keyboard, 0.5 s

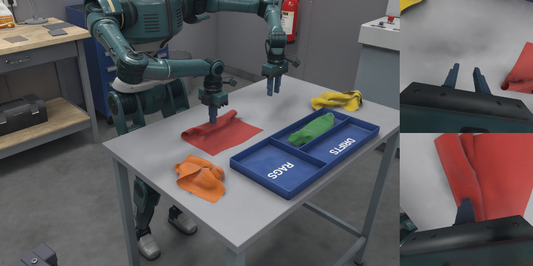R 39 633 1220, 0 100 2, 67 1 -74, 0. L 287 582 1364, 1 100 -1, -74 0 -67, 34. Base. Camera 665, -1 49 87, 100 2 0

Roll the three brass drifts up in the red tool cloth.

R> d13 f3 s14
